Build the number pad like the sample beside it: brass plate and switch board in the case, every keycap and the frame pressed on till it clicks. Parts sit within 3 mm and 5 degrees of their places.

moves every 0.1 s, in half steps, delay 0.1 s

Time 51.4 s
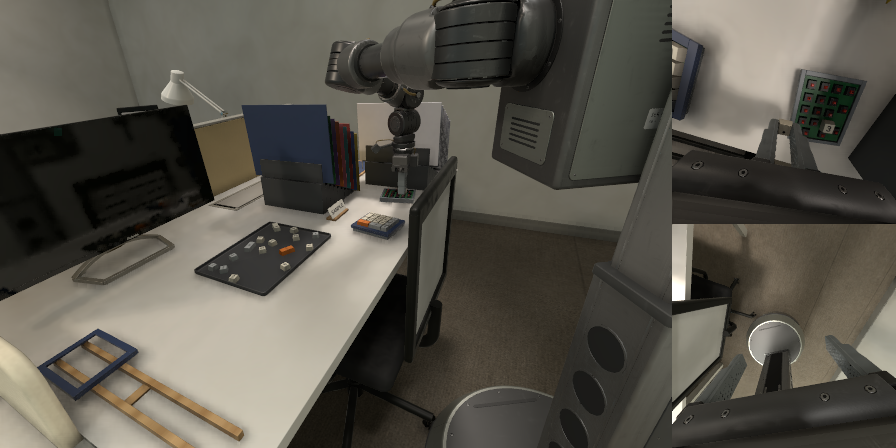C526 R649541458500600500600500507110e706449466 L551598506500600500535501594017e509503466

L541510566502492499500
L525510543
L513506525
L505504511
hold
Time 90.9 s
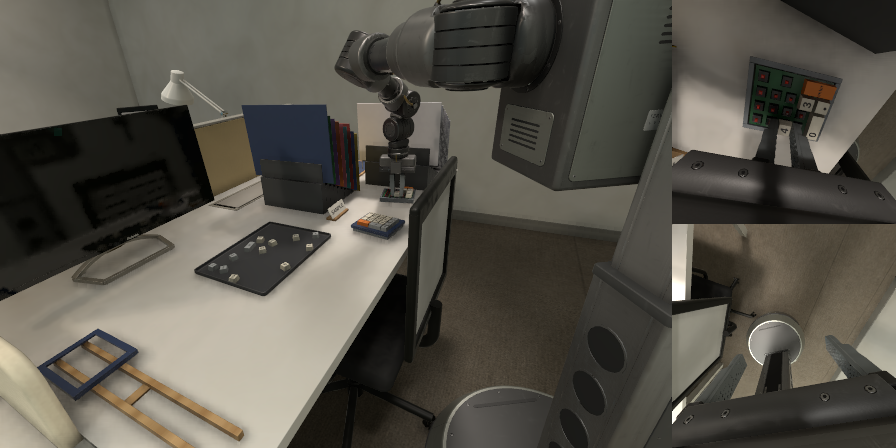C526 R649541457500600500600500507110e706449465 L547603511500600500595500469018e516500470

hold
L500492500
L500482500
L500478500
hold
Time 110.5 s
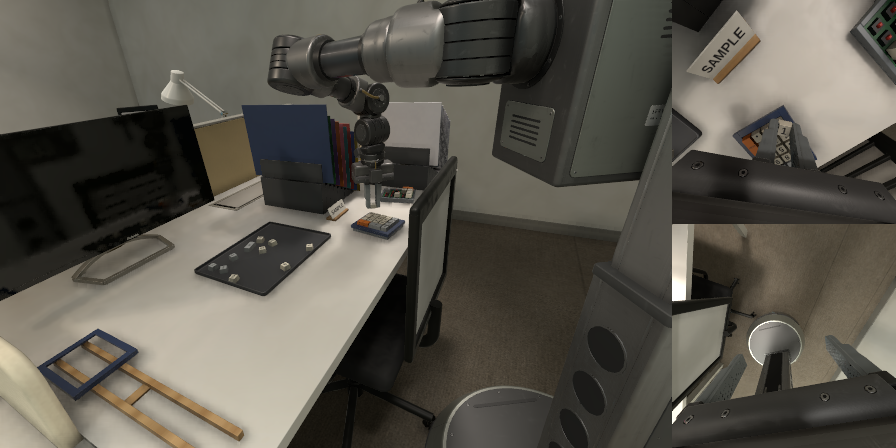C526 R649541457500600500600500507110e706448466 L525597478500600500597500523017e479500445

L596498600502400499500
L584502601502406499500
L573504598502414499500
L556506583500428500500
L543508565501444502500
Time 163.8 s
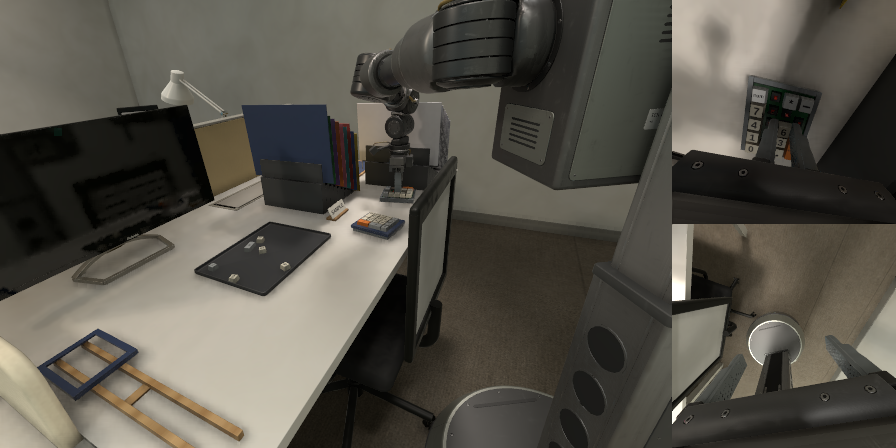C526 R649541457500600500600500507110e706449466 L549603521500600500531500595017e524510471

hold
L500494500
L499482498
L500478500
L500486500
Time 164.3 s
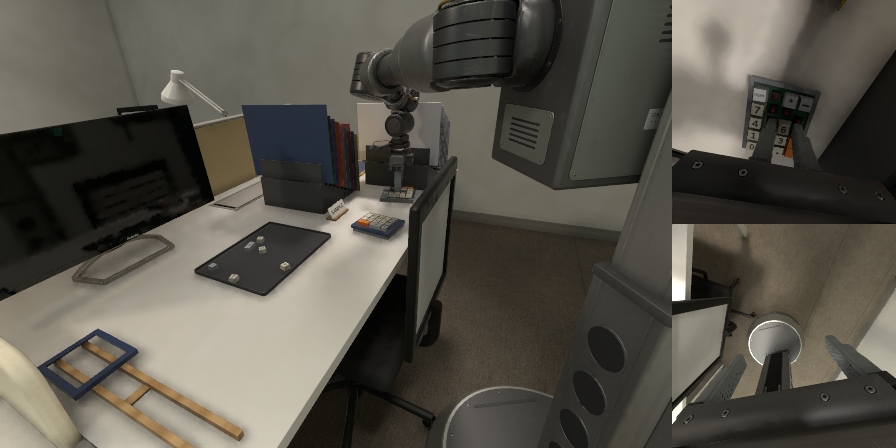C526 R649541458500600500600500507110e706449466 L549601521500600500531500595022e523509471

hold
hold
L500500500500500500485
hold
hold
hold
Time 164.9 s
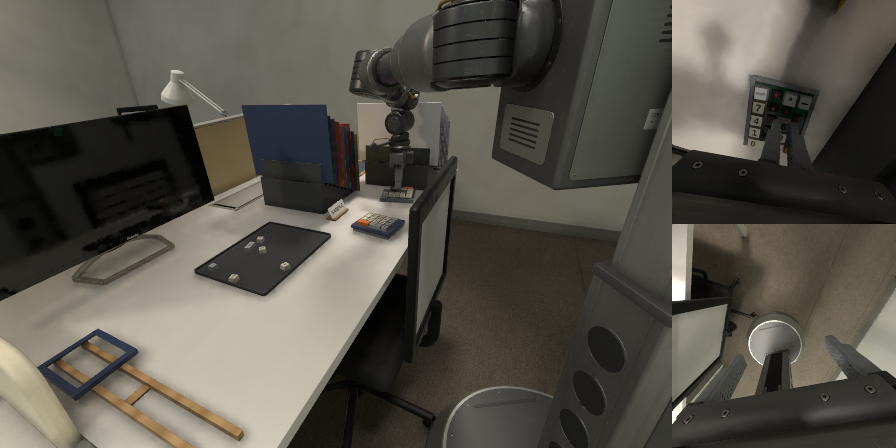C526 R649541457500600500600500507110e706449466 L549600521500600500531500595005e523508471

L500502500
L500512500
L500524500
L500526500
L499530498
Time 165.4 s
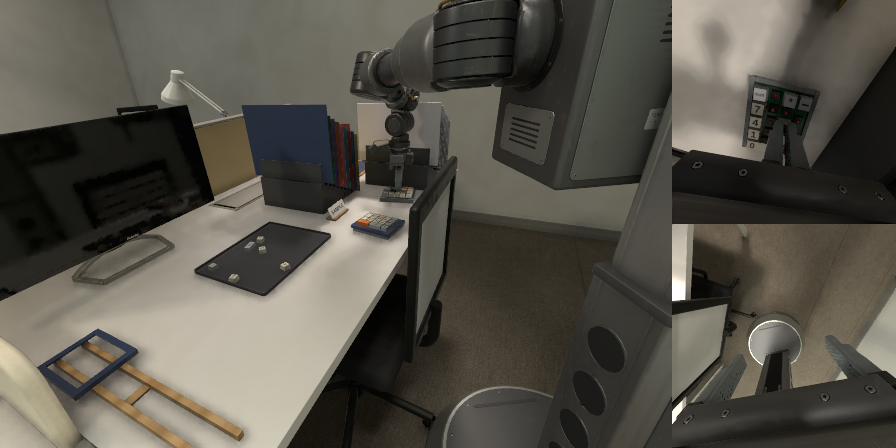C526 R649541457500600500600500507110e706449466 L549601521500600500530500595005e523509471

L499532498
hold
hold
L499508498
L498488497
L493478478e468470494
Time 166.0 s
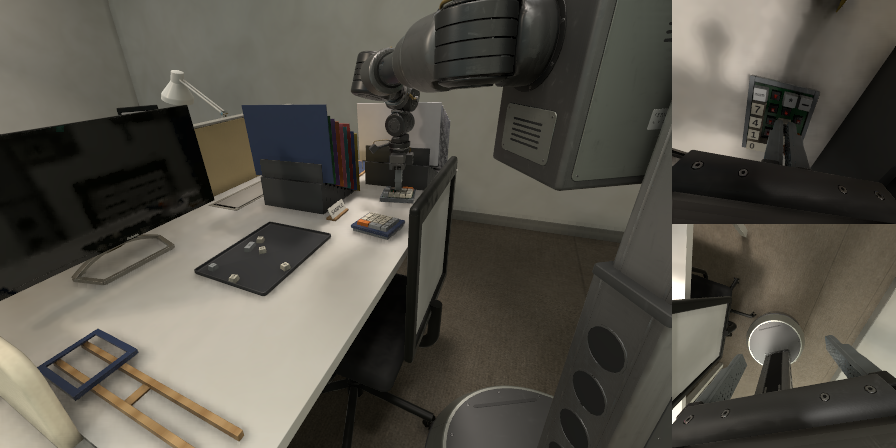C526 R649541457500600500600500507110e706449466 L549601521500600501530499595005e524510471

L489474455500502500519e446462485
L480482418500504500500
L469492394500504500500
L459500377500504500500
L450502371499506498500
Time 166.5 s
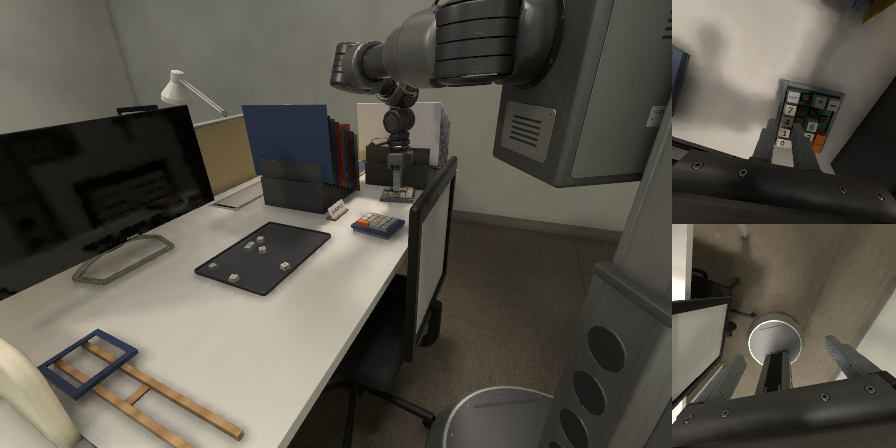C526 R649541457500600500600500507110e706449466 L546597507499600500532500595024e508504466

L443500368499506498500e398494434
L439498368500506500500e403492428
L433498370498506501500
L424500375497508499500
L416502380497508499500
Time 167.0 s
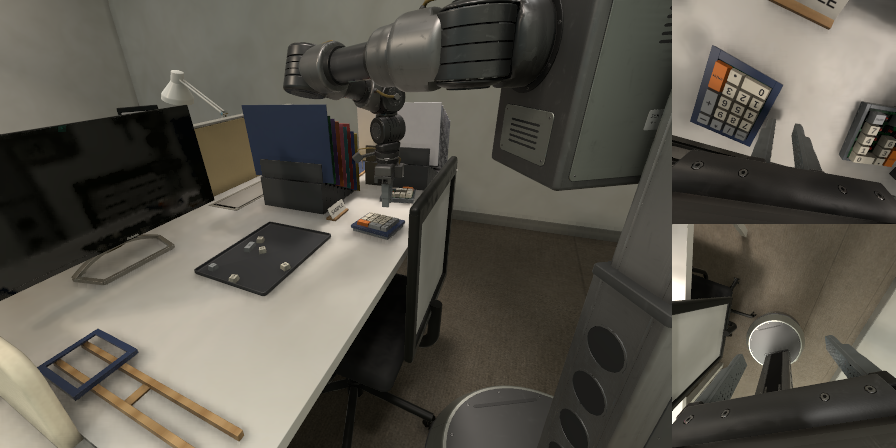C526 R649541457500600500600500507110e706449465 L532597476500600501537499593024e483504450

L410502386
L403500391500506500500
L398500397500506500500
L391500405498506501500
L385500414498506501500
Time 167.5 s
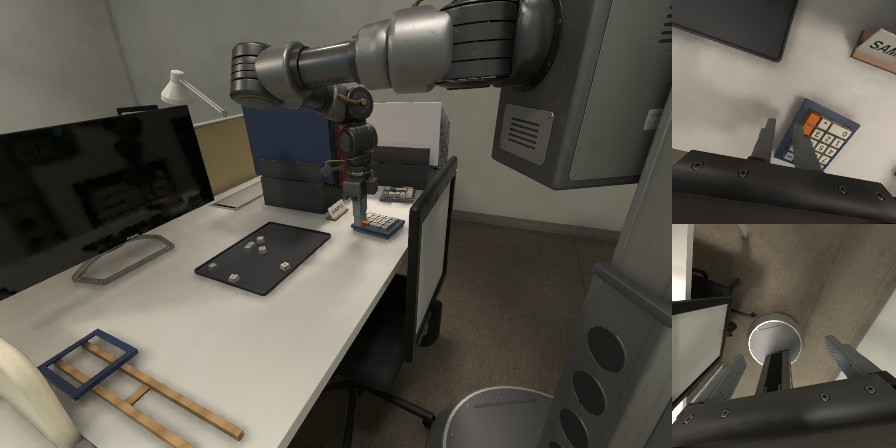C526 R649541457500600500600500507110e706449466 L509597449500600501542499591024e462504420

L380500424498506501500
L373500429500506500500
L369500438500506500500
L366500444500506500500
L364500456500508500500
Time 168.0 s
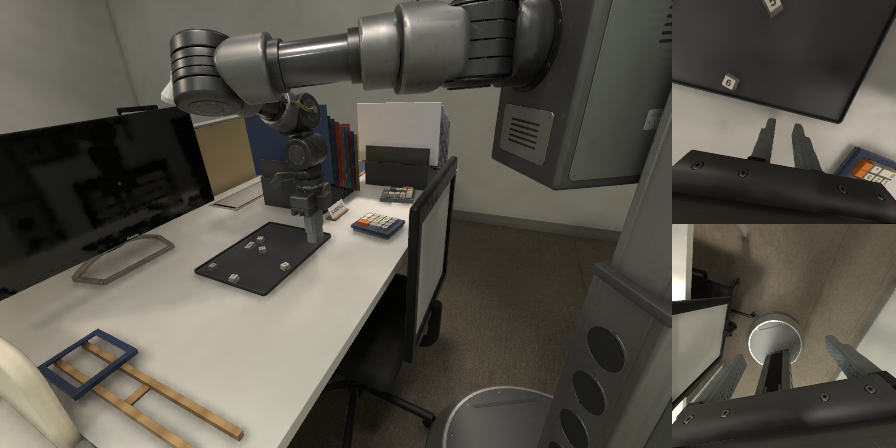C526 R649541457500600500600500507110e706449466 L479597430500600500546500589024e453501383

L361500462501508502500e506496435
L360500472499506503500e504500462
L361500478499506503500e503502486
L367502484500506500500e499500510
L376506490500506500500e498500527
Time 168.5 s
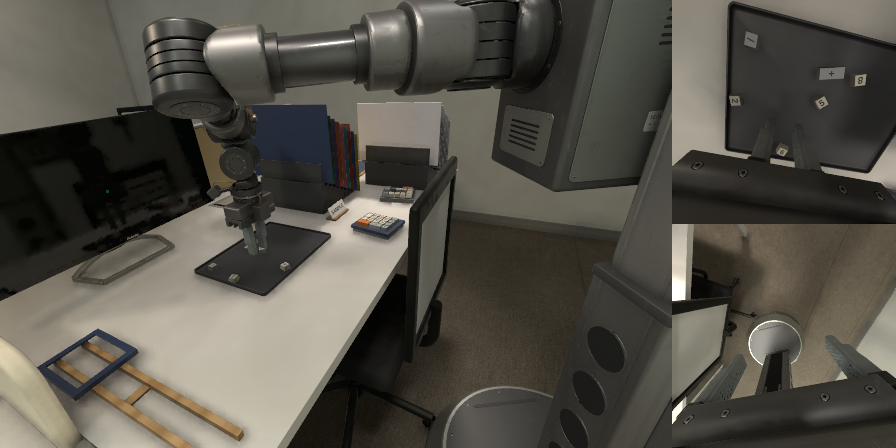C526 R649541457500600500600500507110e706449465 L445597422500600500551500586024e454500369

L398512495501506502500
L420516500499504503500
L449516501
L469512503
hold
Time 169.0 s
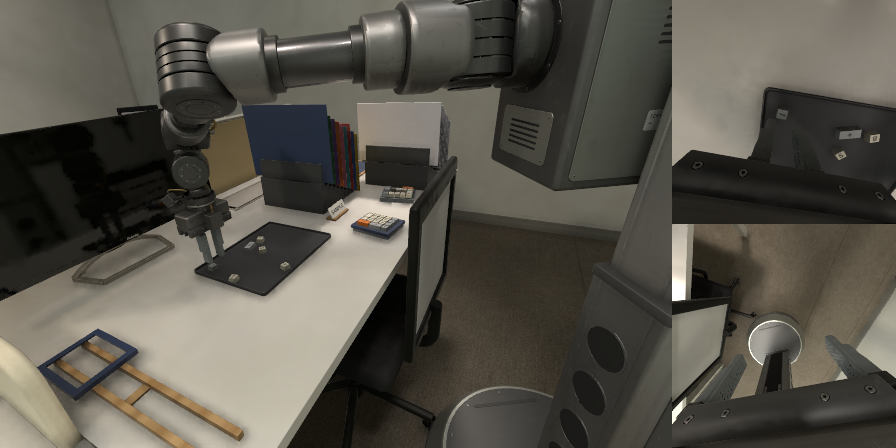C526 R649541457500600500600500507110e706449465 L422600420501600500554500584024e453501376

L497500502501502502500
hold
hold
L501500502
hold
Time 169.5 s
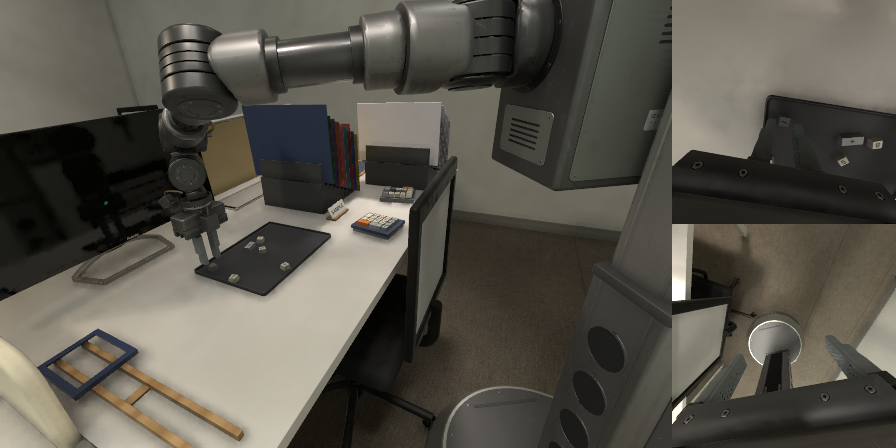C526 R649541457500600500600500507110e706449465 L420601420500600500555500584024e453501377

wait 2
L500508500
L501518502
L501526502
L500528500
L499522498500500500500
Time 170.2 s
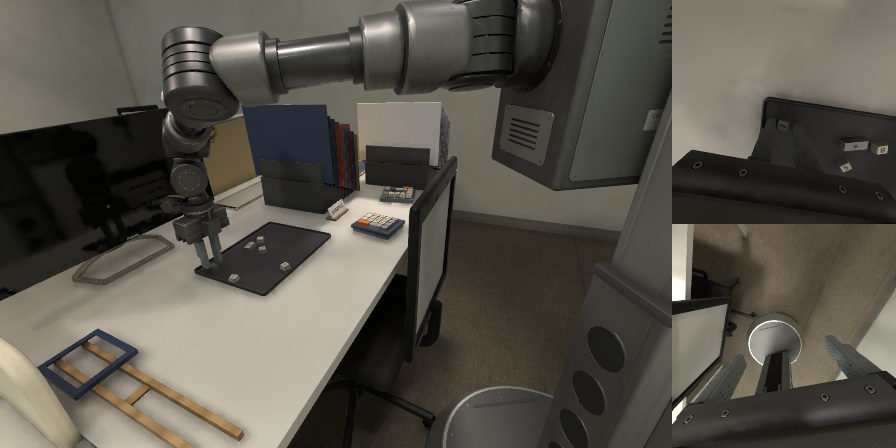C526 R649541457500600500600500507110e706449465 L420605420500600500555500584024e453502379

L502514499
hold
hold
L500500500
L498500501500500500491
hold
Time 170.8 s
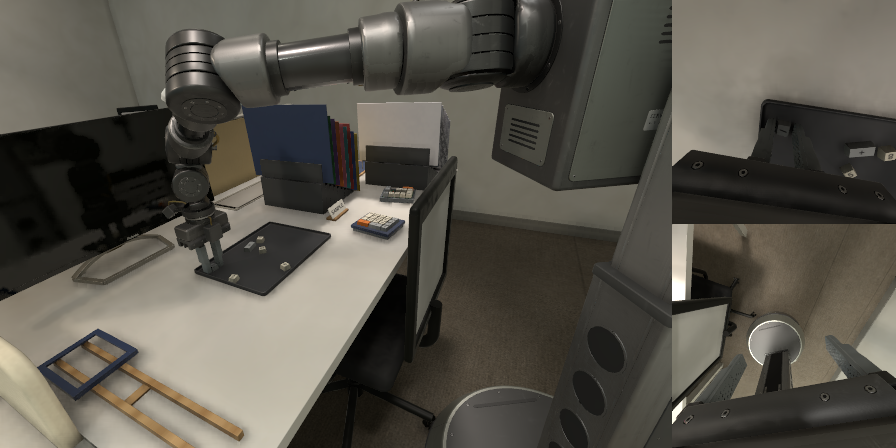C526 R649541457500600500600500507110e706449465 L420607420500600500555500584024e453502381

hold
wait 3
L502482499
L504464500
L521452499500504500500
L545454500500510500500
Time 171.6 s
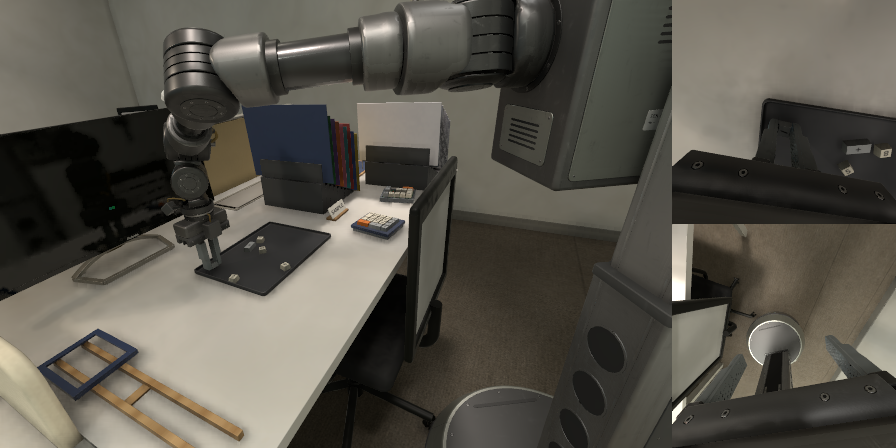C526 R649541458500600500600500507110e706449465 L420604420500600500554500584018e453502379

L577466502500518500500
L603482506500522500500e504498457
L622494511500526500500e504500472
L634500518499528498500e504504491
L637500523499530498500
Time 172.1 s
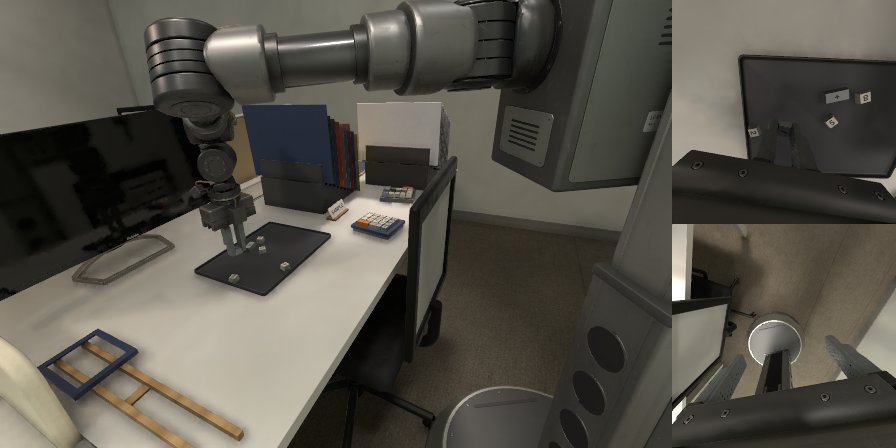C526 R649541457500600500600500507110e706449465 L439597421499600500566500575018e454500369

L637502530499530498500
L637500537499532498500
L631500543499530498500
L627500553501530497500
L624502559501530497500
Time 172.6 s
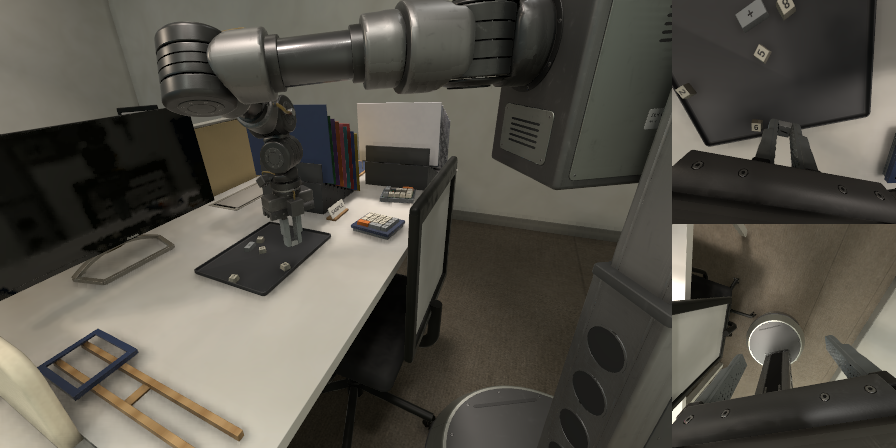C526 R649541457500600500600500507110e706449466 L472597429499600500583501556018e453500379

L621502568499530498500e516506639
L616500576500530500500e530506649
L611498586500530500500
L604500591500530500500
L594500597500530500500
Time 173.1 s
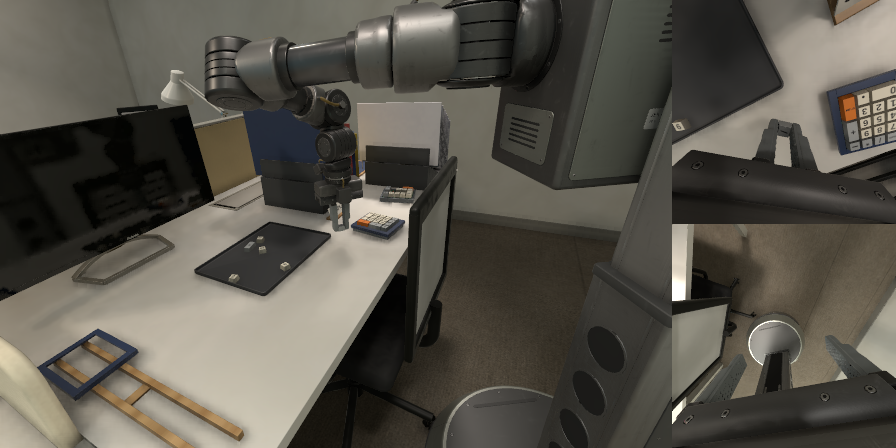C526 R649541457500600500600500507110e706449466 L501597446500600500594500533018e459503412

L586498604500530500500
L582498612499530498500e574498614
L576498618502530499500e579496604
L566500621502530499500e583492595
L560500623502530499500e587498587
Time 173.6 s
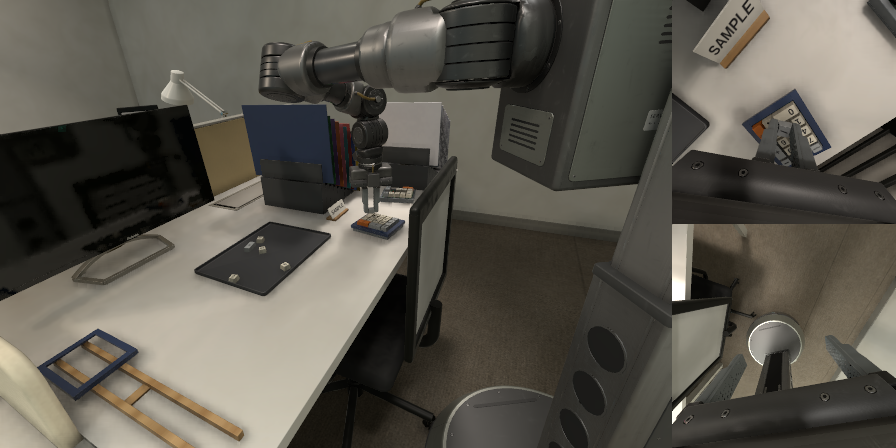C526 R649541457500600500600500507110e706449465 L522597471500600500600500508018e476503442

L551500624500530500500e589498579
L546498627500530500500
L537502623503528501500
L532502615503526501500
L522506595503522501500
